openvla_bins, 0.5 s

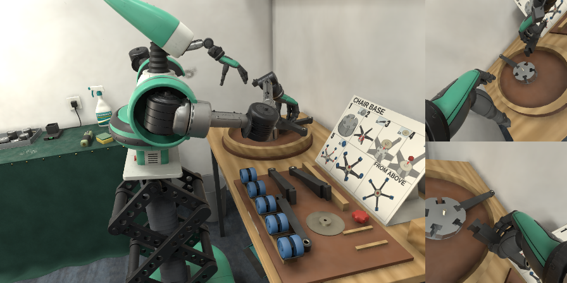R 315 -93 1323, 9 92 39, 86 -27 44, 25, tips 16 26 124, 21 66 125, 4 65 125, -13 63 122, -28 62 109. L 103 -291 1495, 10 90 41, -99 6 12, 96, tips 15 12 123, 21 -106 124, 4 -106 125, -13 -107 122, -28 -104 102. Base. Camera 637, -9 -91 -41

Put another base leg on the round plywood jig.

122 126 155 124 122 124 26 128 128 128 128 128 128 128 128 128 128 128 128 128 128 128 128 128 128 128 128 128 255 128 128 128 128 128 128 128 128 128 128 128 128 128 128 128 128 128 128
